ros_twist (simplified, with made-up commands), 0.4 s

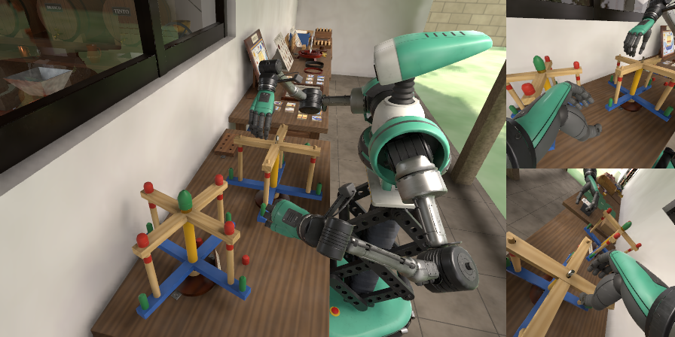R 461 55 303, -2 0 -100, 3 100 0, 47, tips 15 16 124, 21 78 125, 4 77 125, -12 77 122, -27 80 109. L 332 408 250, -1 -65 -76, -94 28 -22, 46, tips 15 -16 124, 21 -78 125, 4 -77 125, -13 -78 121, -28 -80 109. Base. Camera 317 978 774, 17 -81 -56, -98 -22 2

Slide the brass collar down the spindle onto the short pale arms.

right_twist: {linear: {x: 0.000, y: 0.000, z: 0.000}, angular: {x: 0.00, y: 0.00, z: 0.00}}
right_gripper: {position: 0.096}
right_thumb: {thumb_x: 0.000, thumb_y: -0.066, thumb_z: -0.005}
right_index: {index_x: 0.007, index_y: 0.063, index_z: -0.005}
right_middle: {middle_x: 0.005, middle_y: 0.070, middle_z: -0.003}
right_ring: {ring_x: 0.005, ring_y: -0.094, ring_z: -0.134}
right_little: {little_x: 0.014, little_y: -0.101, little_z: -0.107}
left_twist: {linear: {x: 0.000, y: 0.000, z: 0.000}, angular: {x: 0.00, y: 0.00, z: 0.00}}
left_gripper: {position: 0.046}
left_thumb: {thumb_x: 0.000, thumb_y: 0.000, thumb_z: 0.000}
left_index: {index_x: 0.000, index_y: 0.000, index_z: 0.000}
left_middle: {middle_x: 0.000, middle_y: 0.000, middle_z: 0.000}
left_ring: {ring_x: 0.000, ring_y: 0.000, ring_z: 0.000}
left_little: {little_x: 0.000, little_y: 0.000, little_z: 0.000}
cmd_vel: {linear: {x: 0.000, y: 0.000}, angular: {z: 0.000}}
